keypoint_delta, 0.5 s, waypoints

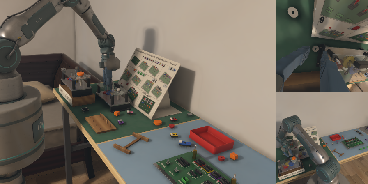R -147 498 1450, 9 97 -23, 38 -24 -89, 37. Base. Camera 1363, 2 35 94, 100 -5 0

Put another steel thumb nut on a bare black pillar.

R498544504499500504503498496 B500500500
